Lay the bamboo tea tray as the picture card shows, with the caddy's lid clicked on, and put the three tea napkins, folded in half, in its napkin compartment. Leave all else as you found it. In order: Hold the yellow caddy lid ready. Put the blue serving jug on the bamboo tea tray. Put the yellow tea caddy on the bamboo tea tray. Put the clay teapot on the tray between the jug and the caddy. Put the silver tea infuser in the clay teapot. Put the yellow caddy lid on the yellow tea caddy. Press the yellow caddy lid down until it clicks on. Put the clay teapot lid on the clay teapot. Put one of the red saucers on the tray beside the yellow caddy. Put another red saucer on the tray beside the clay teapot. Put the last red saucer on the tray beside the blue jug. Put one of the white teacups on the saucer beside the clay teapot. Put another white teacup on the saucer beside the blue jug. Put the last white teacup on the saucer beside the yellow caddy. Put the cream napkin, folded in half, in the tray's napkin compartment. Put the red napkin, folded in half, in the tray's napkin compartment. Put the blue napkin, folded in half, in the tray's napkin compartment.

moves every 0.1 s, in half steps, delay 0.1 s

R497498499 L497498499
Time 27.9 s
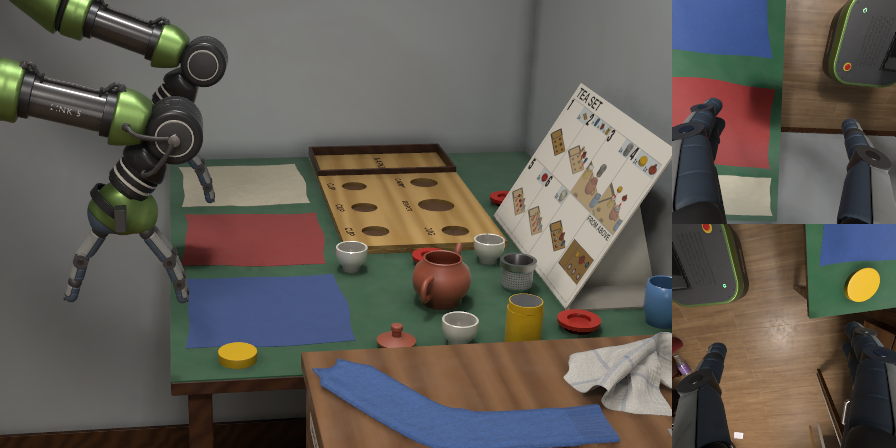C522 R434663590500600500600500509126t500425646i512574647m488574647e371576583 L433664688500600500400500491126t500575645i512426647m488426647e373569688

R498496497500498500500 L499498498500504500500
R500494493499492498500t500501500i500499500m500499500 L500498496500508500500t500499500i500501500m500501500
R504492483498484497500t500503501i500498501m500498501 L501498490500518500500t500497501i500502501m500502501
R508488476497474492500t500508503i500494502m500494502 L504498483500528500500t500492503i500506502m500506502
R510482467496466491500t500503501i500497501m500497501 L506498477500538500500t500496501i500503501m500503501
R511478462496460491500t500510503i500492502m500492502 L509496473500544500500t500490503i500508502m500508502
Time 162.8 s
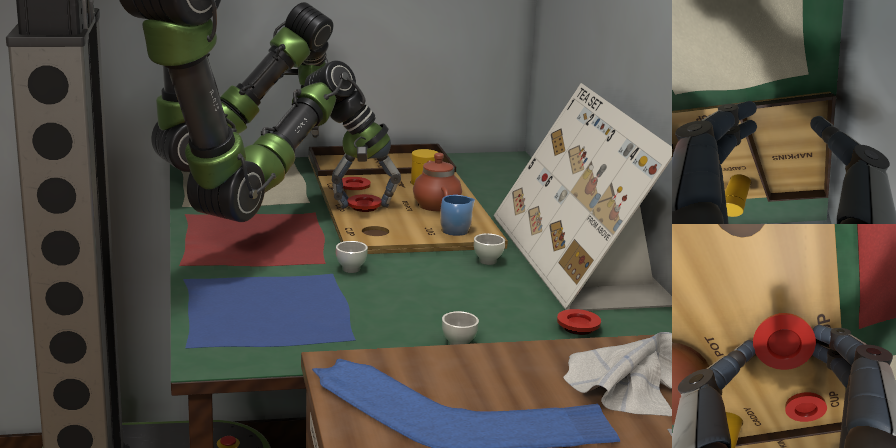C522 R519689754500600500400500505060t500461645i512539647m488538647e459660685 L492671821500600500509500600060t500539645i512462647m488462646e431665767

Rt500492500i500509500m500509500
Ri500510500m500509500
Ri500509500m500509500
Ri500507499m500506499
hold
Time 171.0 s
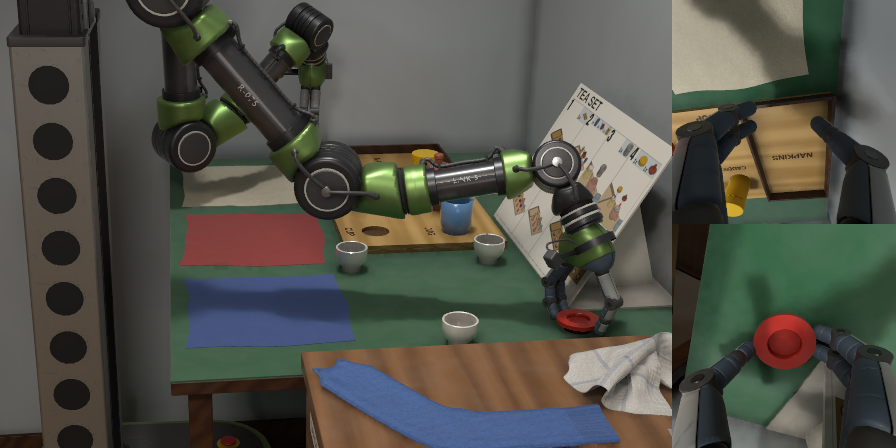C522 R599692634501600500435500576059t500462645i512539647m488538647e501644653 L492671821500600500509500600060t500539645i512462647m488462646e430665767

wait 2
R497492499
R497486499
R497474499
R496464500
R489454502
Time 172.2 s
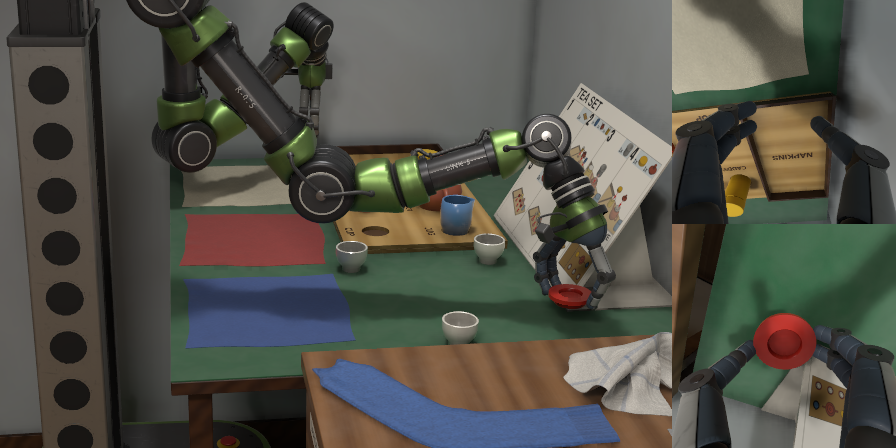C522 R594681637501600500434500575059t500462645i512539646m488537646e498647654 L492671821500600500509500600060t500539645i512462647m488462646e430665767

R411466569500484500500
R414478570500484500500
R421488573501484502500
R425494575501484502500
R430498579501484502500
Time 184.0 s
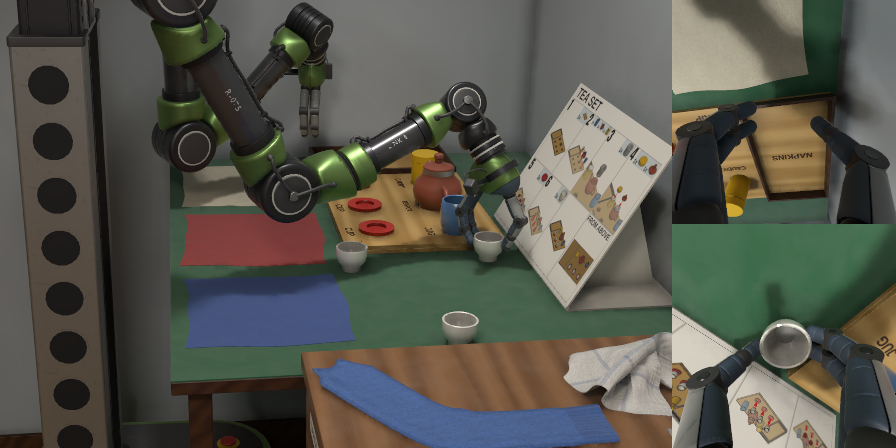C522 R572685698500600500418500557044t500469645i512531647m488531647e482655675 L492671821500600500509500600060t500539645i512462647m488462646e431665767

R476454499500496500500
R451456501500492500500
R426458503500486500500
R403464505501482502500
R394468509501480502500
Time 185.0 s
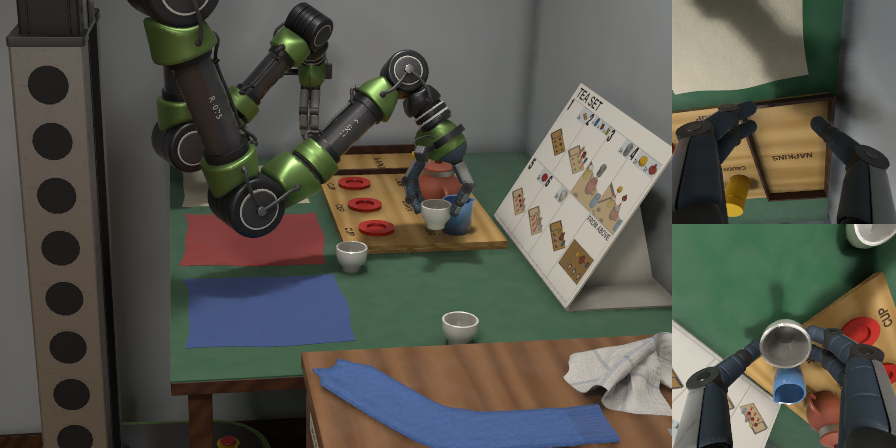C522 R547672702501600500409501542044t500469645i512531647m488531647e467661672 L492671821500600500508500600060t500539645i512462647m488462646e431665767

R421492573499478503500
R428494580501478502500
R434494586501480502500
R443496585501480502500
R453498585500480500500
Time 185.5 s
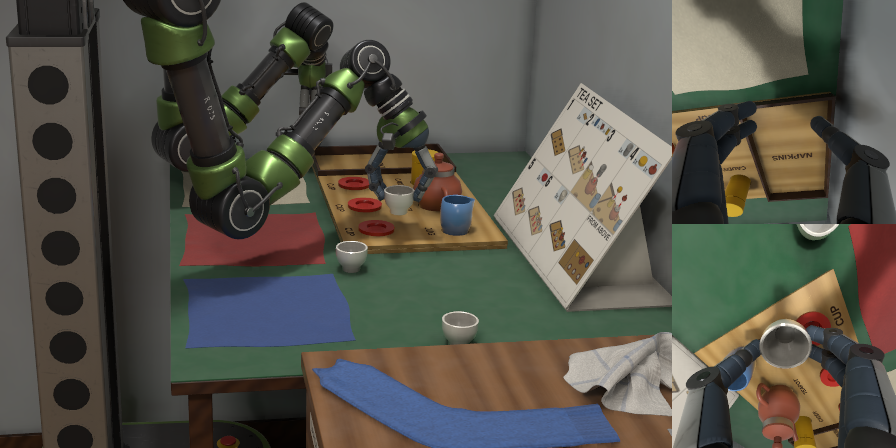C522 R532671716500600500404500528044t500469645i512531647m488531647e461662674 L492671821500600500509500600060t500539645i512462647m488462646e431665767

R459502588500480500500
R465504594502480499500
R468506597503480501500
R472508597501480502500
R475512590501482502500
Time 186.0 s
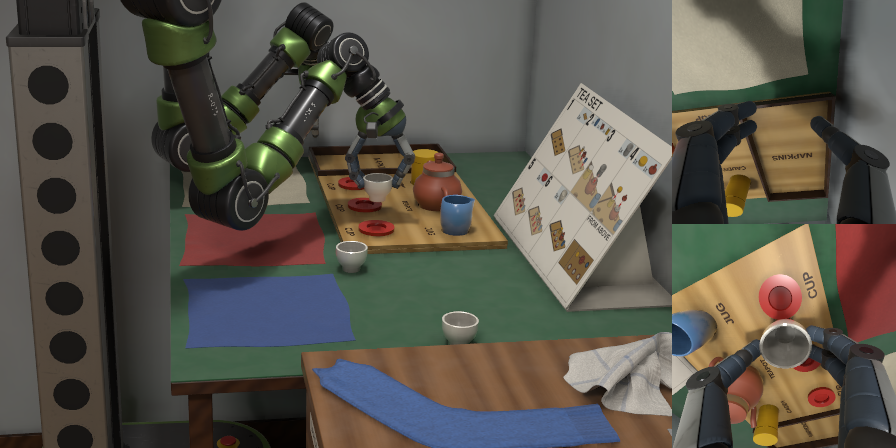C522 R524671735501600500401501515044t500469645i512531647m488531647e460661680 L492671821500600500509500600060t500539645i512462647m488462646e431665767

R478514581500486500500
R482516564502490499500
R485518548
R491522530
R493524519
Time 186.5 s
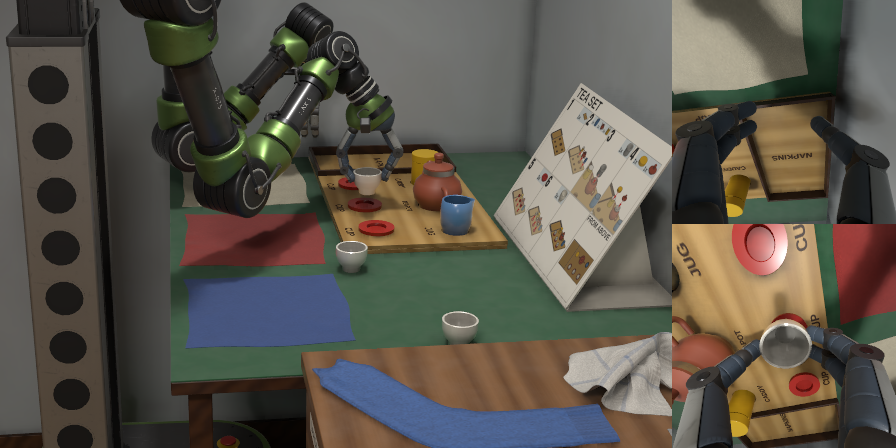C522 R520674750500600500400500505044t500469645i512531647m488531647e461658687 L492671821500600500509500600060t500539645i512462647m488462646e431665767

R495522510
R496516505
R498510501
hold
hold
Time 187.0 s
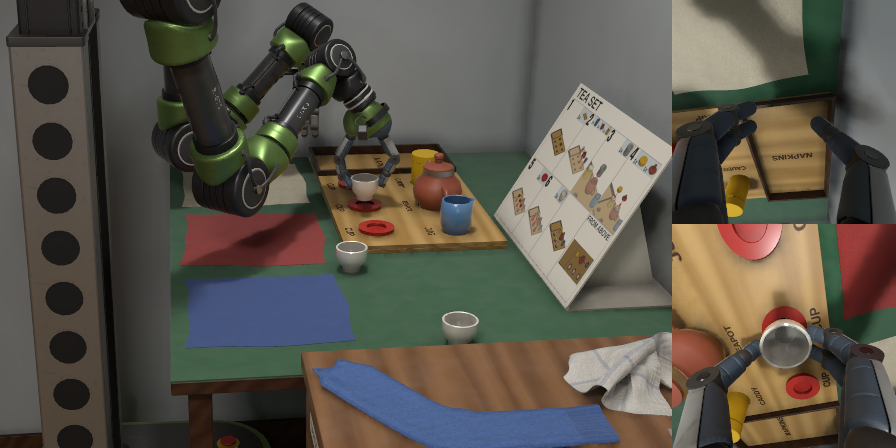C522 R519678753500600500400500505044t500469645i512531647m488531647e460658687 L492671821500600500509500600060t500539645i512462647m488462646e431665767

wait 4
R498498497
hold
hold
hold
R499500498
R500502500
R500504500
R500508500
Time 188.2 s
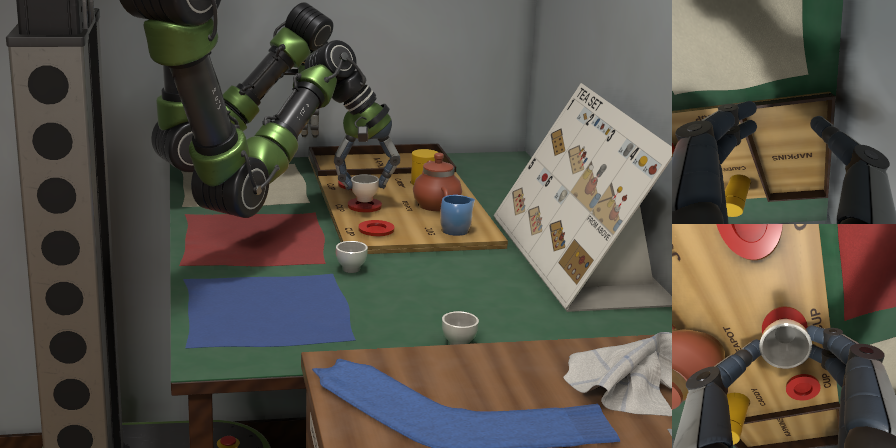C522 R519679753500600500400500505044t500469645i512531647m488531647e460659687 L492671821500600500509500600060t500539645i512462647m488462646e431665767

R500510500
R499512498
R499512498
R499510498
R499508498
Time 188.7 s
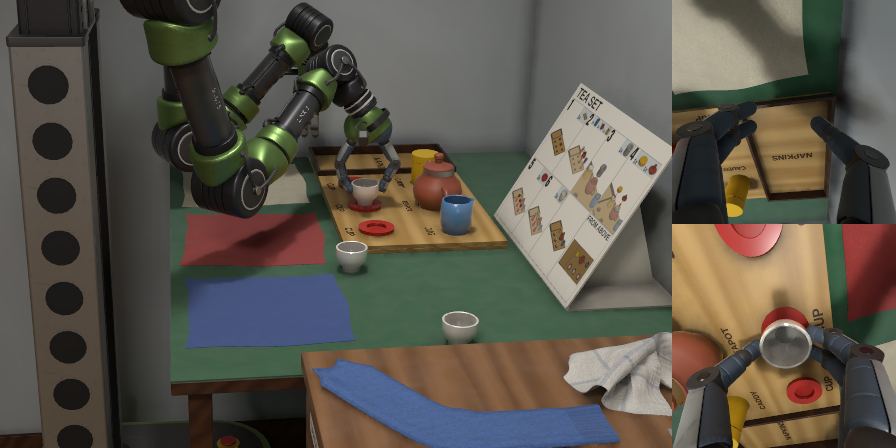C522 R520681753500600500400500505044t500469645i512531647m488531647e460659686 L492671821500600500509500600060t500539645i512462647m488462646e431665767

hold
R499502498
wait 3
Rt500505499i500494499m500495499
Rt500502500i500498500m500498500
Rt500499500i500501500m500501500
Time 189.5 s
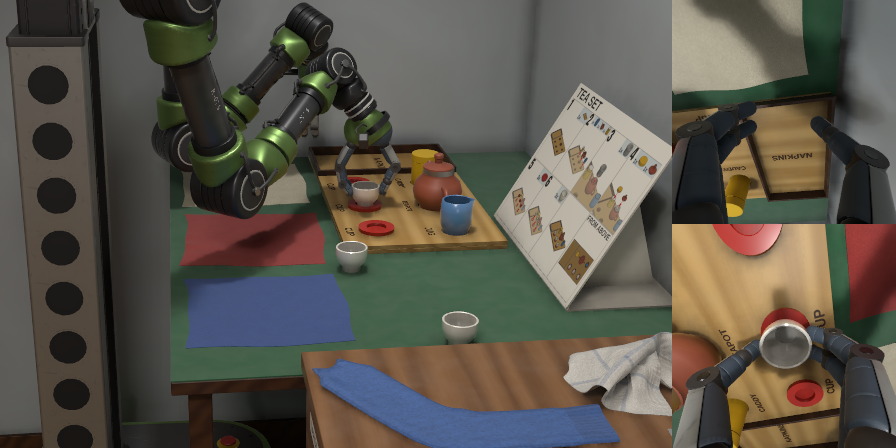C522 R520682753500600500400500505045t500469645i512531647m488531647e460659686 L492671821500600500509500600060t500539645i512462647m488462646e431665767

Rt500498500i500502500m500502500
Rt500497500i500504500m500504500
Rt500496500i500505500m500505500
Rt500492500i500507500m500508500
Rm500506500
hold
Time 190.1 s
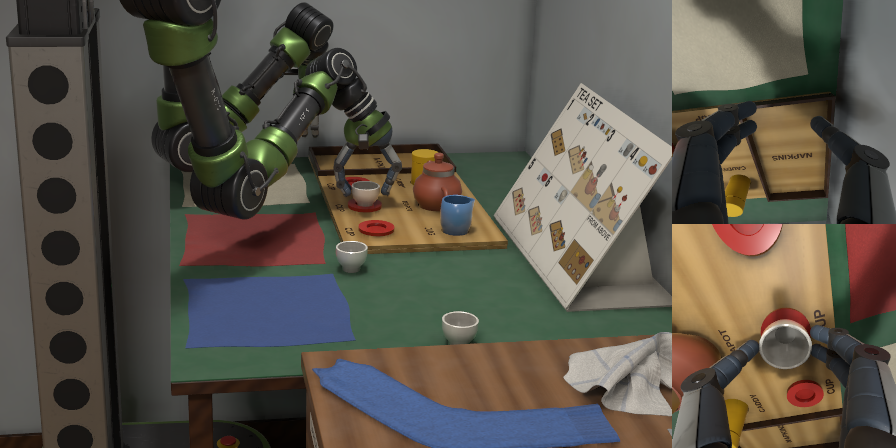C522 R520682753500600500400500505059t500462645i512538647m488538647e460659686 L492671821500600500509500600060t500539645i512462647m488462646e431665767

hold
Rt500499500
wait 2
R497492499
R497482499t500499500i500501500
R497466499
R498454497m500501500
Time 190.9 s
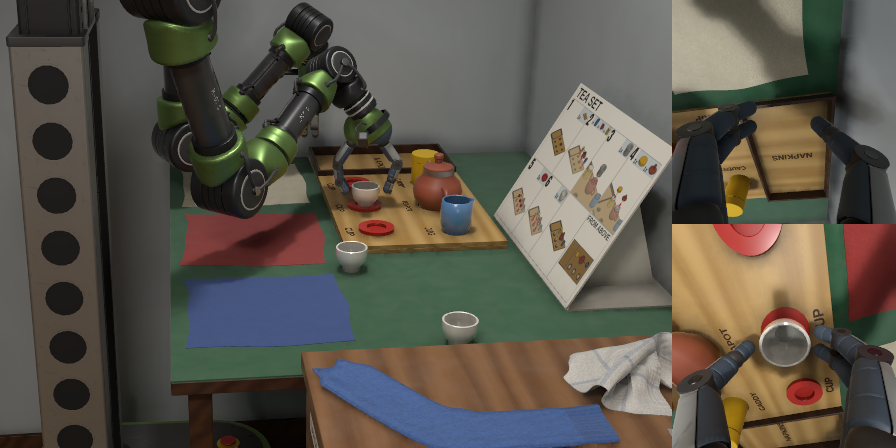C522 R520681753500600500400500505064t500459645i512540647m488540647e460659686 L492671821500600500509500600060t500539645i512462647m488462646e431665767

R501454490
R503458479500502500500t500499500i500501500
R508468450500508500500
R513472420500514500500m500501500
R518480388500520500500
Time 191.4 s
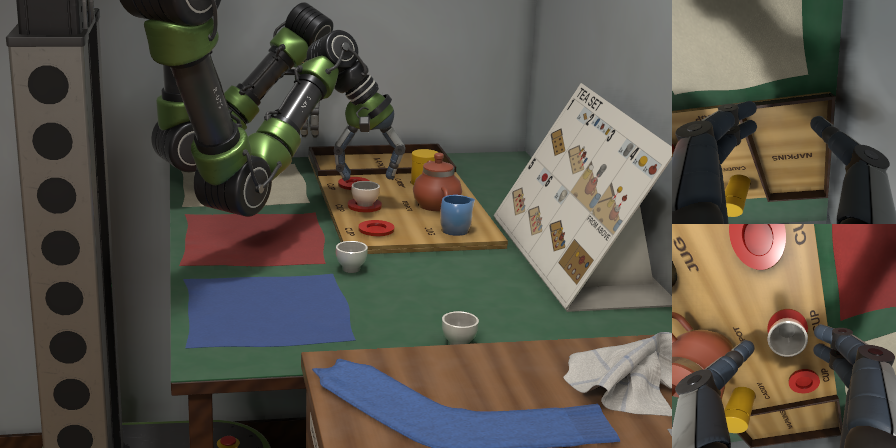C522 R520673749501600500400500507066t500458645i512541647m488541647e461658687 L492671821500600499509501600060t500539645i512462647m488462646e431665767

R522484369500524500500
R524488361500528500500
R525490358498528501500
R525492362498528501500
R525496365498528501500
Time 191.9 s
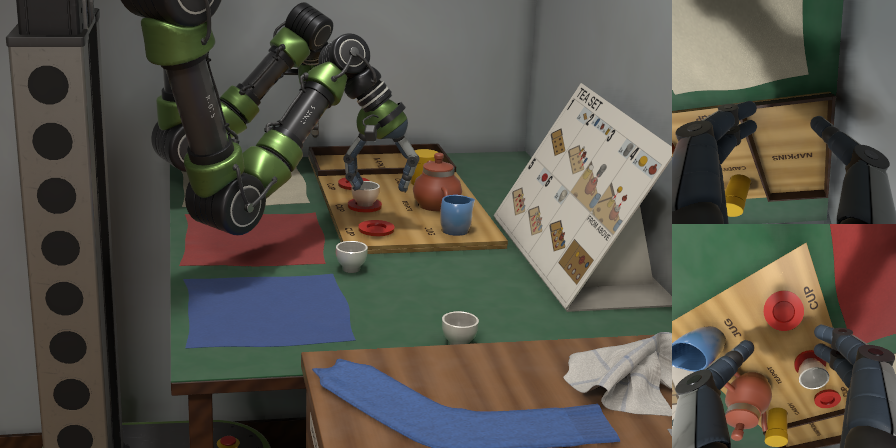C522 R525670724500600501403500524066t500458645i512541647m488541647e459662676 L492671821500600500509500600060t500539645i512462647m488462646e431665767

R525498369497528499500
R526498371499528498500
R526500374499528498500
R526500374499528498500
R526500374498530501500
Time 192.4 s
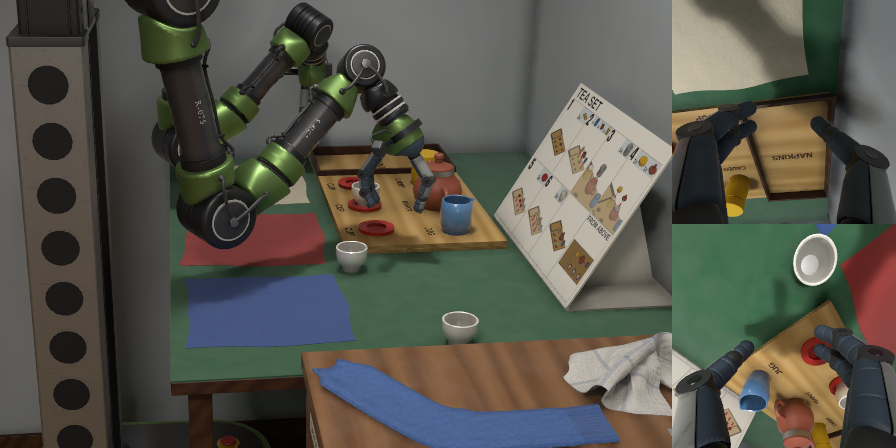C522 R531670698500600501409500542066t500457645i512541647m488541647e456664667 L492671821500600500509500600060t500539645i512462647m488462646e431665767

R528500374498530501500
R528500374498530501500
R528502374499530498500
R528502374499530498500
R528502374499530498500
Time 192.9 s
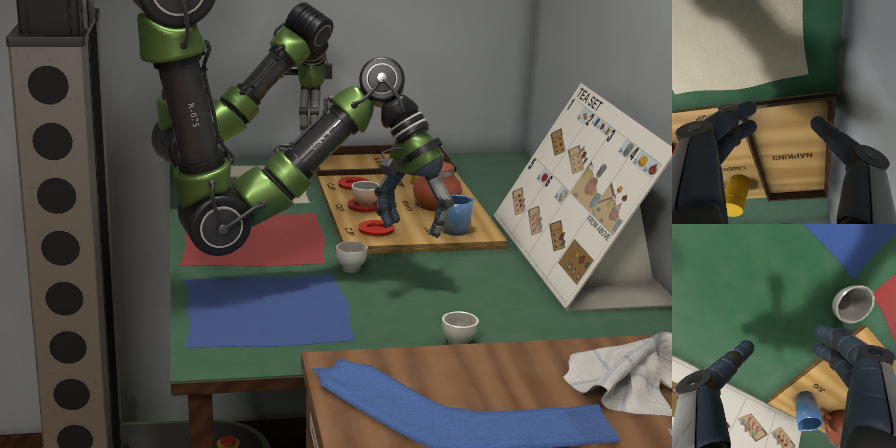C522 R537670673500600501420499560067t500457645i512541647m488541647e456664662 L492671821500600500509500600060t500539645i512462647m488462646e431665767

R528502374497530499500
R528502374497528499500
R528502374497528499500
R529504376497526499500
R529506376499526498500
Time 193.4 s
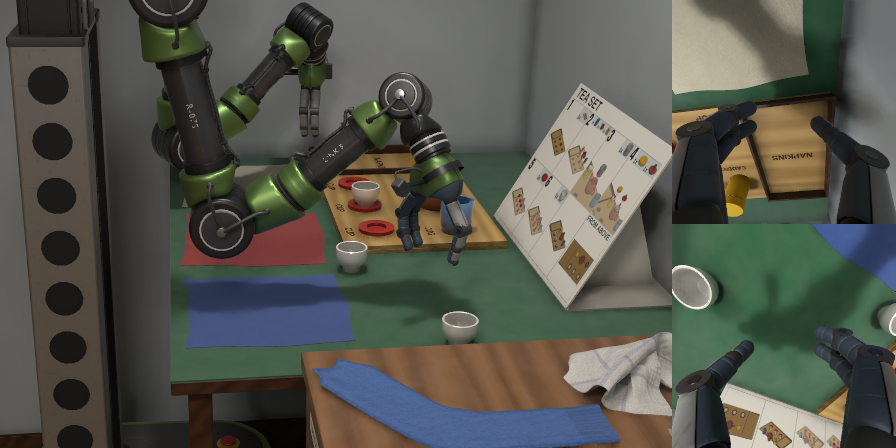C522 R543671649500600501433499574067t500457645i512541647m488541647e459664659 L492671821500600500509500600060t500539645i512462647m488462646e431665767

R528510377499524498500
R527514380499524498500
R527518387497520499500
R522516409498516501500
R514512434498512501500
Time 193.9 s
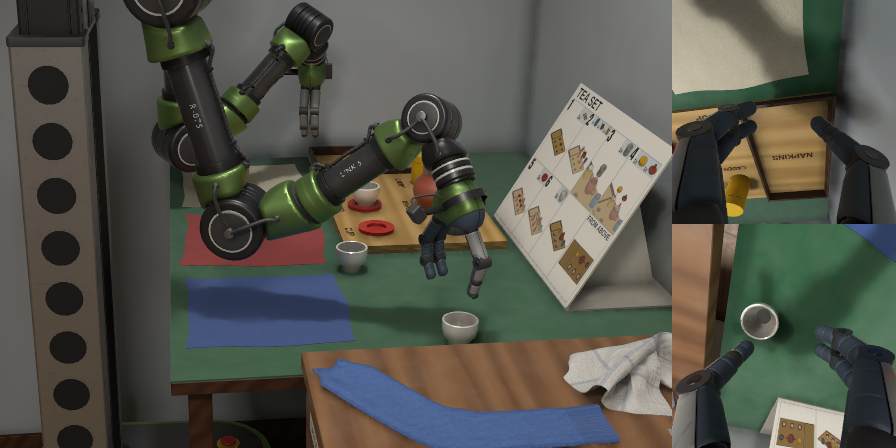C522 R549674625500600501446500584067t500457645i512541647m488541647e466662653 L492671821500600500509500600060t500539645i512462647m488462646e431665767

R508506461
R502502482499504498500
hold
hold
hold
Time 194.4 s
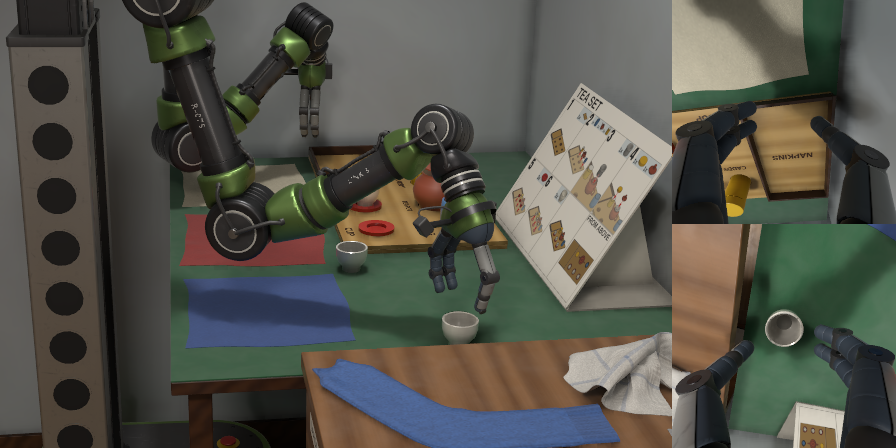C522 R551675618500600500450500586067t500457645i512541647m488541647e469661651 L492671821500600500509500600060t500539645i512462647m488462646e431665767

hold
hold
R497500502
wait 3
R498506501
R498512501
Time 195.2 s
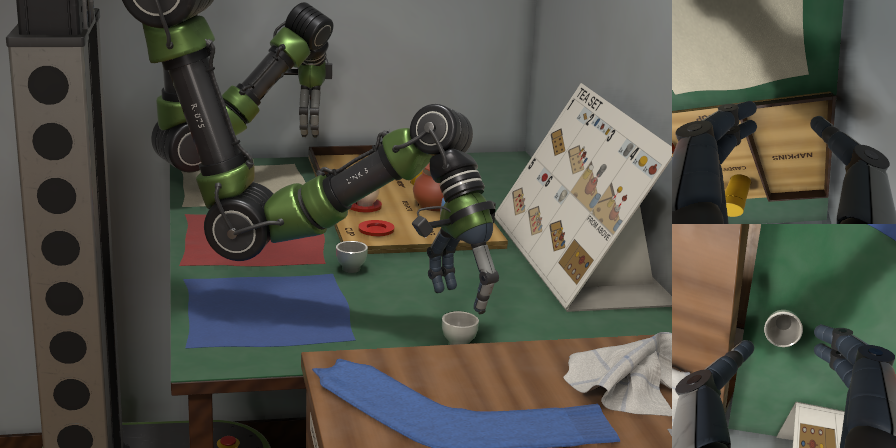C522 R551675619500600500450500586067t500457645i512541647m488541647e468661651 L492671821500600500509500600060t500539645i512462647m488462646e431665767

R498526501
R498536501
R498542501
R498540501
R500536500
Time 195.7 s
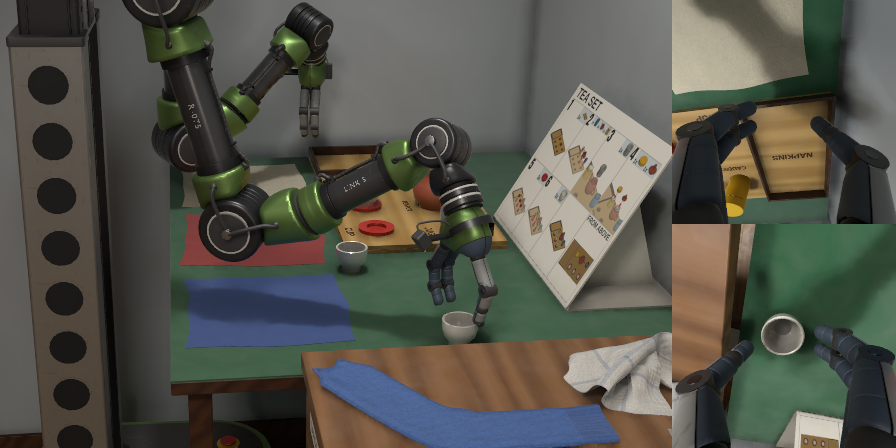C522 R551681619500600500450500586067t500457645i512541647m488541647e466662652 L492671821500600500509500600060t500539645i512462647m488462646e431665767

R498532501
R500522500
R497514499
hold
hold
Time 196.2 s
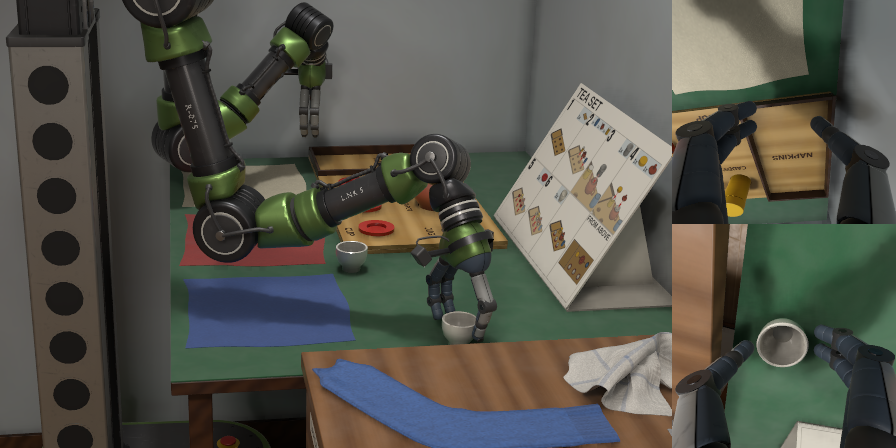C522 R551687619500600500450500586067t500457645i512541647m488541647e464662652 L492671821500600500509500600060t500539645i512462647m488462646e431665767

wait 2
Rt500505500i500495500m500495500
hold
Rt500505500i500495500m500495500
Rt500505500i500495500m500495500
Rt500505500i500495500m500495500
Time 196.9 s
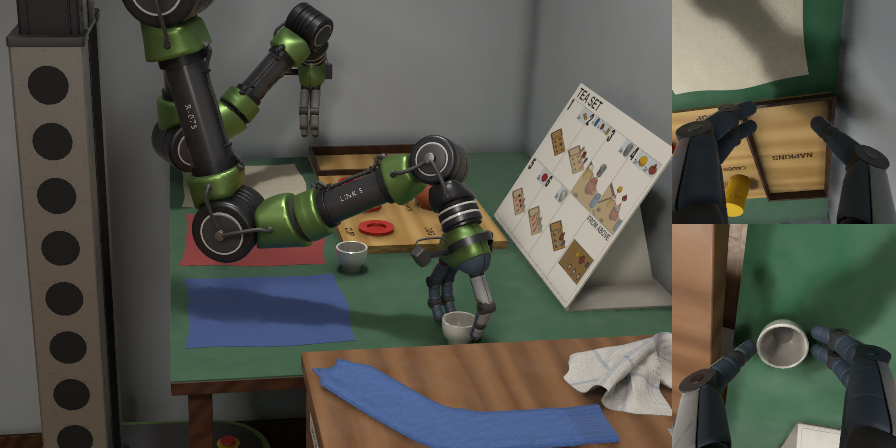C522 R551687619500600500450500586058t500462645i512537647m488537647e463663652 L492671821500600500509500600060t500539645i512462647m488462646e431665767

Rt500505500i500495500m500495500
Rt500505500i500495500m500494500
Rt500505500i500495500m500494500
Rt500501500i500499500m500499500
Rt500504499i500497499m500497499
Rt500507498i500495498m500495498
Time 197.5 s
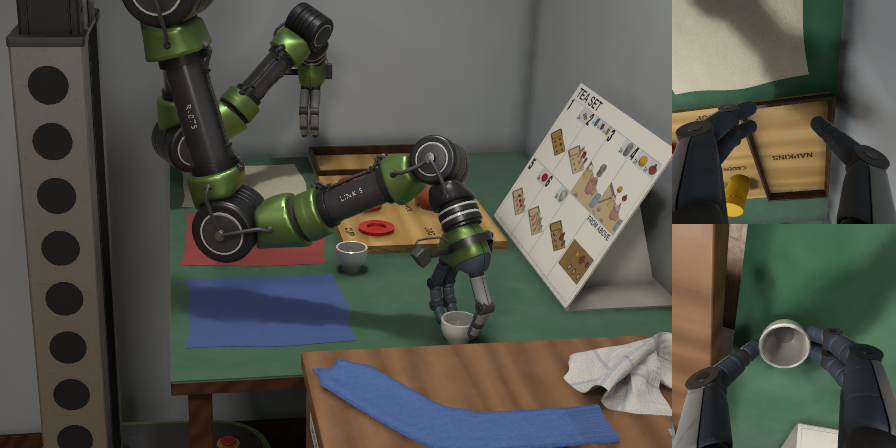C522 R551687619500600500450500586047t500467646i512531647m488531647e463663652 L492671821500600500509500600060t500539645i512462647m488462646e431665767

Rt500508498i500494498m500494498
Ri500493499m500493499
hold
hold
R498492501t500508499
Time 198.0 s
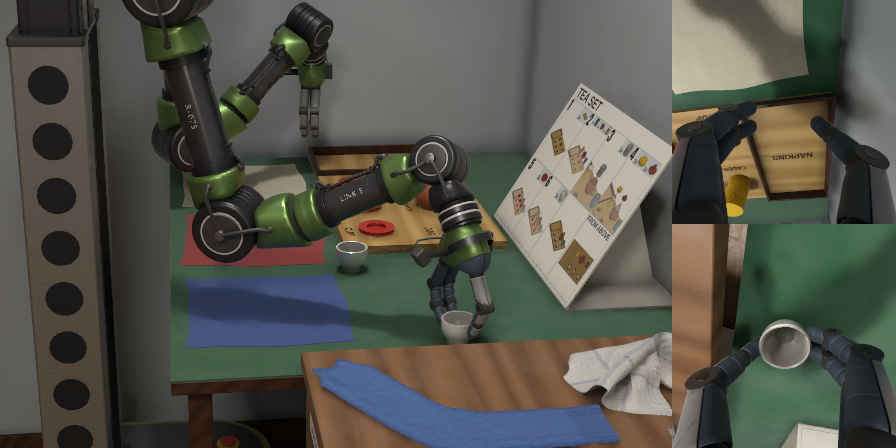C522 R551687619500600500450500586045t500468645i512531647m488530647e463663652 L492671821500600500509500600060t500539645i512462647m488462646e431665767

R498486501
R500472500
R498462501
R497454509500498500500
R495454522500496500500
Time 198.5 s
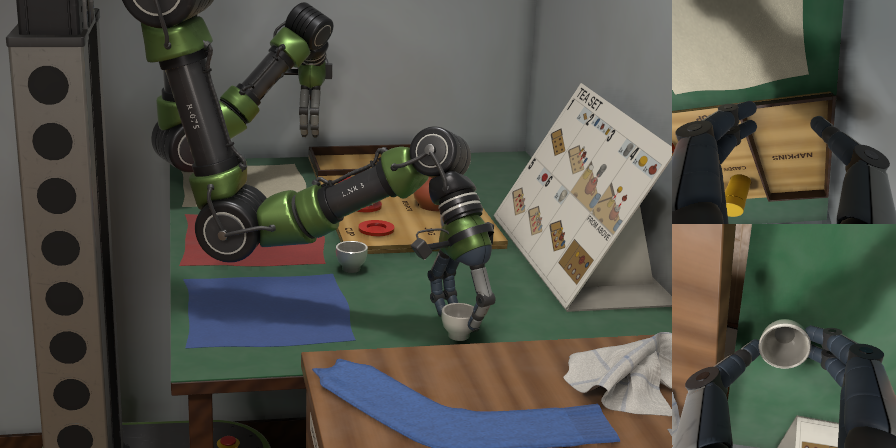C522 R551683619500600500450500586045t500469645i512531647m488530647e465662652 L492671821500600500509500600060t500539645i512462647m488462646e431665767

R490458547500492500500
R486460571500488500500
R481464593500486500500
R479468607500482500500
R478476610500482500500
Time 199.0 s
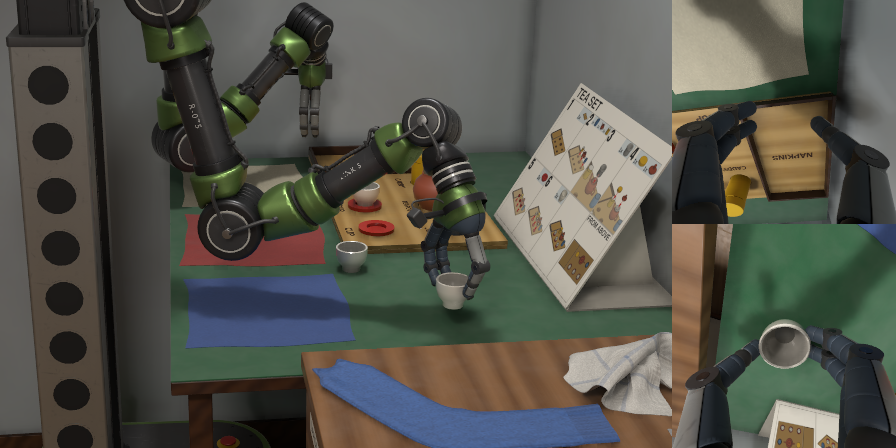C522 R549675630501600500444501583045t500469645i512531647m488530647e465662654 L492671821500600500508500600060t500539645i512462647m488462646e431665767

R477484608501482502500
R475490604501480502500
R475494602501480502500
R474494603500478500500
R472496604502478499500
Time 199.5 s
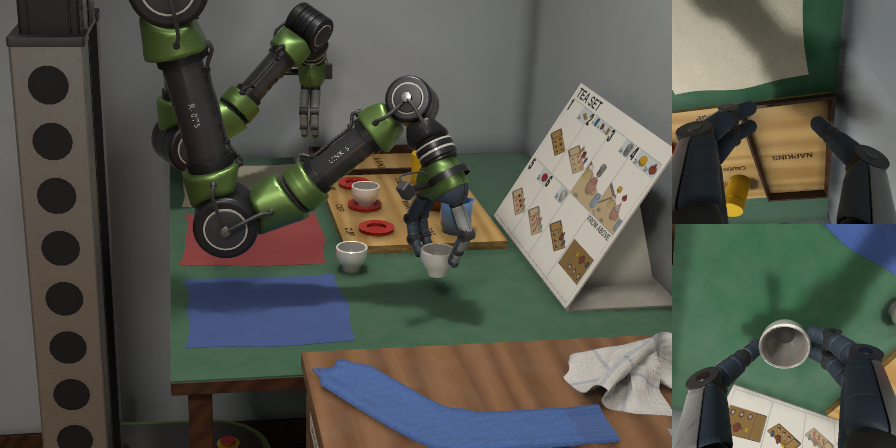C522 R544672652500600499434501575045t500469645i512531647m488530647e461663659 L492671821500600500509500600060t500539645i512462647m488462646e431665767

R470496605503478501500
R469496603503476501500
R467496604501476502500
R467496604500476500500
R467496604500476500500
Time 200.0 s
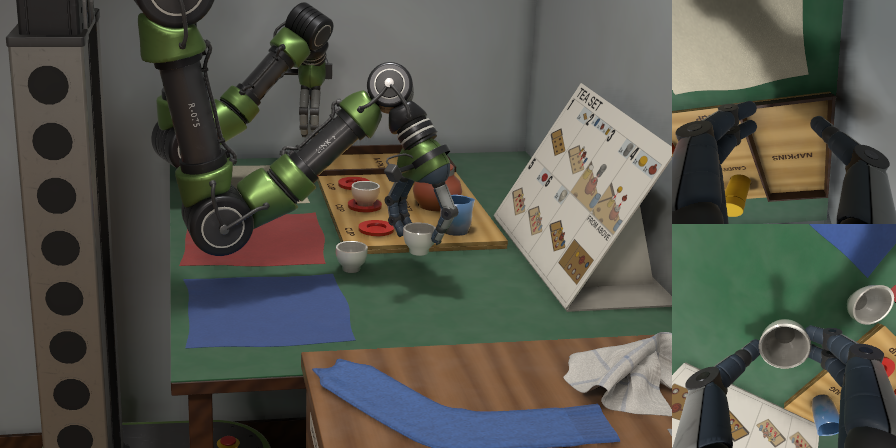C522 R539671673500600499422501563045t500469645i512531647m488530647e457664662 L492671821500600500509500600060t500539645i512462647m488462646e431665767

R466498603503476501500
R467498600503476501500
R469498599503476501500
R470500598501476502500
R470500598501476502500
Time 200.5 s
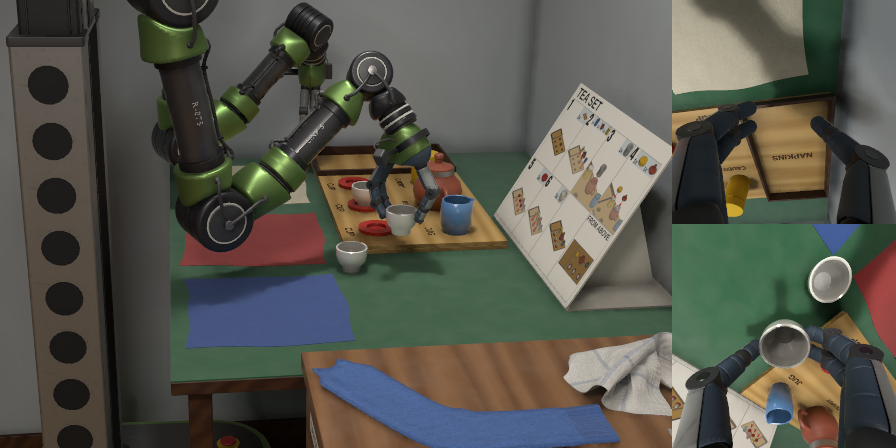C522 R532671693500600500413501550045t500469645i512531647m488530647e455664665 L492671821500600500509500600060t500539645i512462647m488462646e431665767

R470504601500476500500
R468504602502476499500
R469508596502476499500
R473510587503478501500
R478514569503484501500
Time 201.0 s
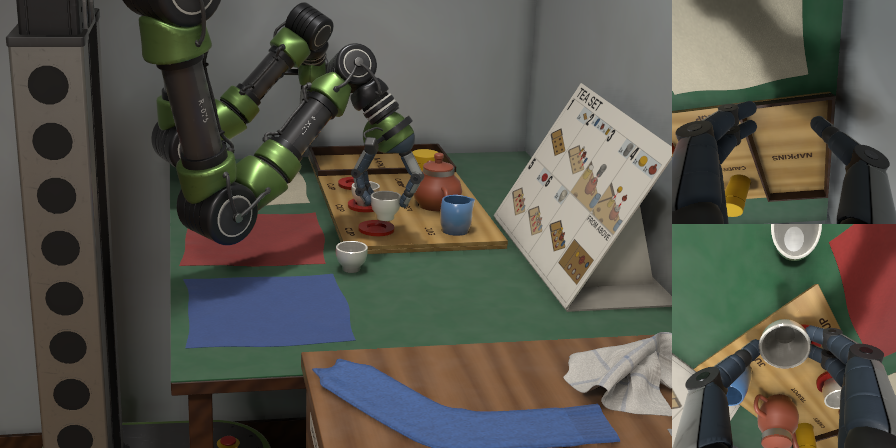C522 R527672713500600499406501535045t500469645i512531647m488530647e456663670 L492671821500600500509500600060t500539645i512462647m488462646e431665767

R484516553503490501500
R488522536
R491524523500498500500
R493522512
R496518505
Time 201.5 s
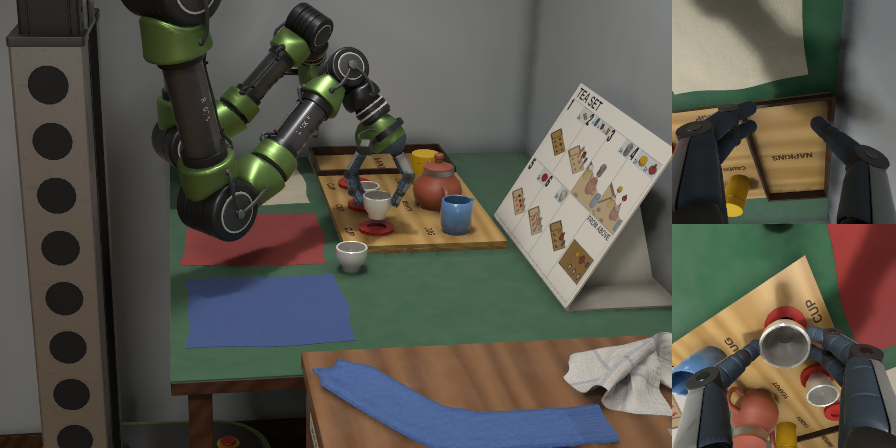C522 R524676722500600500404500529045t500469645i512531647m488530647e456663672 L492671821500600500509500600060t500539645i512462647m488462646e431665767

hold
hold
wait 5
R500498496
hold
hold
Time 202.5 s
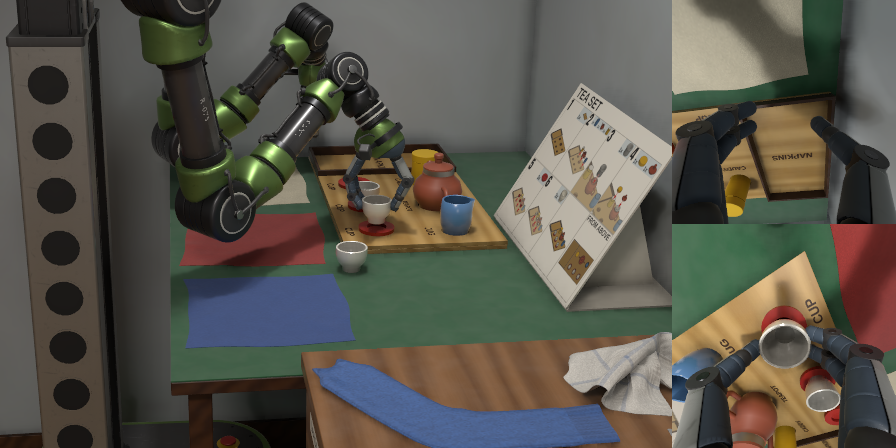C522 R524678723500600500404500529045t500469645i512531647m488530647e455663672 L492671821500600500509500600060t500539645i512462647m488462646e431665767

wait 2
R497500499
R498502501
R498506501
R498510501
R497512499
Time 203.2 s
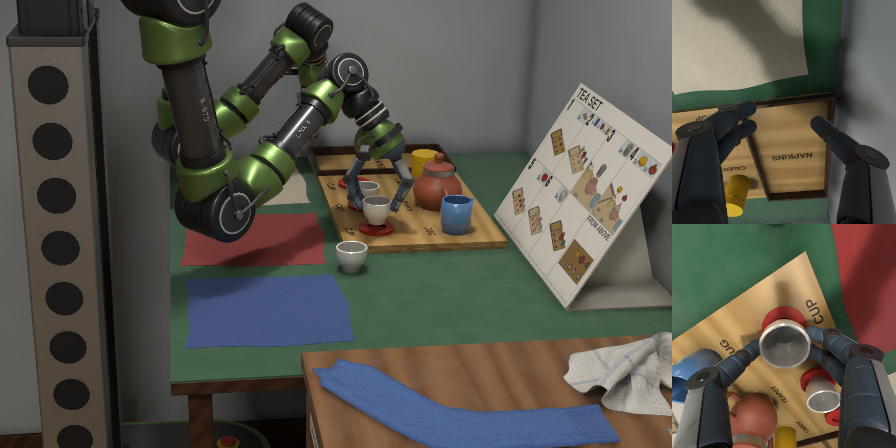C522 R524679723500600500404500529045t500469645i512531647m488530647e455663672 L492671821500600500509500600060t500539645i512462647m488462646e431665767

R497514499
R499512498
R499512498
R499508498
R499506498
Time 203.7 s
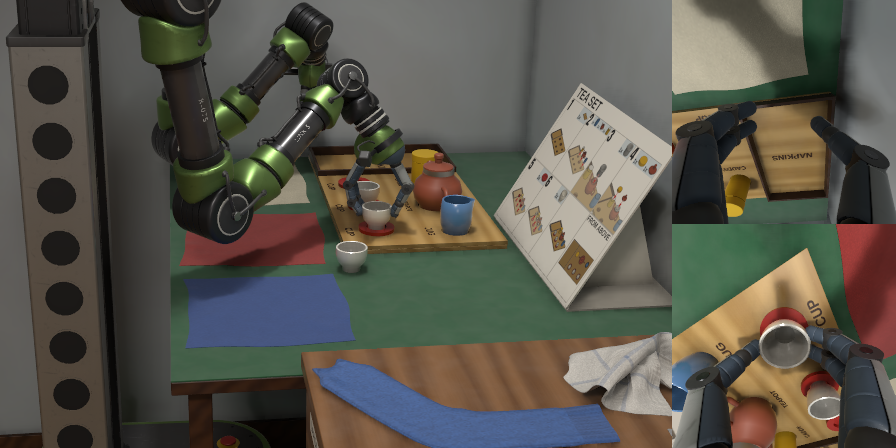C522 R524682723500600500404500529045t500469645i512531647m488530647e454663671 L492671821500600500509500600060t500539645i512462647m488462646e431665767

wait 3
Rt500504499i500497499m500497499
Rt500499500i500499500m500499500
Rt500498500i500502500m500502500
Rt500497500i500503500m500503500
Rt500497500i500504500m500504500
Rt500493500i500508500m500508500
Rt500493500
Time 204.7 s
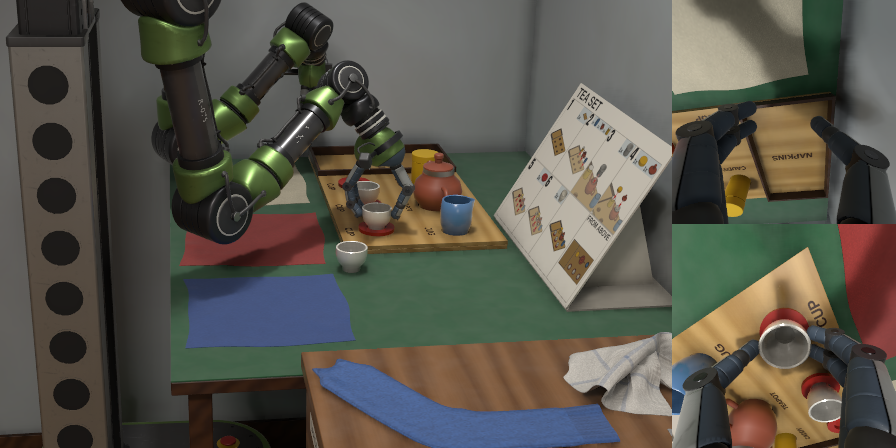C522 R524682723500600500404500529051t500465645i512533647m488533647e454663671 L492671821500600500509500600060t500539645i512462647m488462646e431665767

R497500499
hold
hold
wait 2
R499492498
R499482498i500501500m500501500
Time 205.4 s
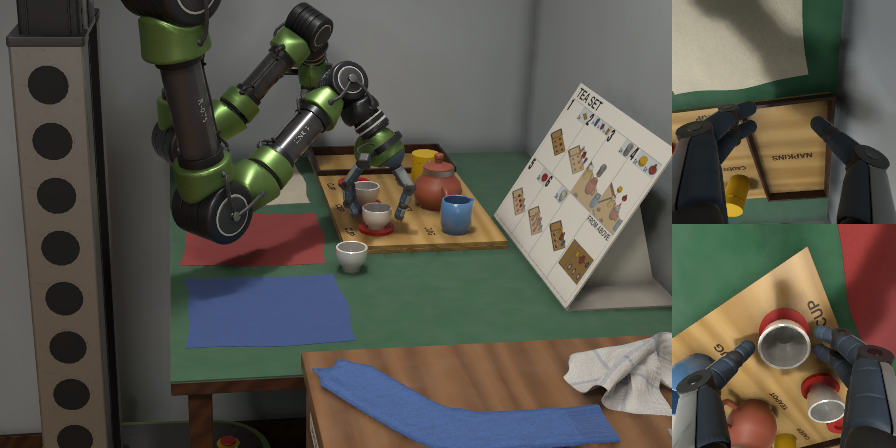C522 R524682723500600500404500529064t500459645i512540647m488540647e454663671 L492671821500600500509500600060t500539645i512462647m488462646e431665767

R499468498
R498456497
R500452493502502499500
R504452483502504499500
R512458456503510498500
